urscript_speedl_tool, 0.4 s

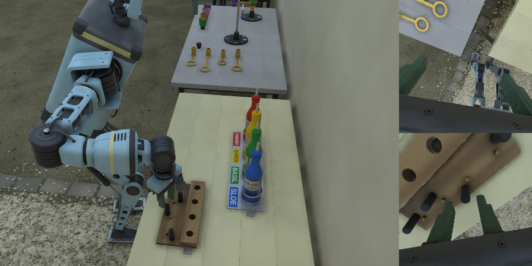R -101 866 738, -1 100 0, -59 0 -80, 34. L -18 565 1651, 0 100 0, 6 0 -100, 110. Base. Camera 945, 0 63 78, 100 -1 0

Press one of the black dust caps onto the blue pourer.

speedl(in_tool([0.000, 0.002, 0.075, 0.00, 0.00, 0.00]), a=5) # right
rq_move(177) # right
speedl(in_tool([0.000, 0.000, 0.000, 0.00, 0.00, 0.00]), a=5) # left
rq_move(0) # left
set_base([0.000, 0.000, 0.000])
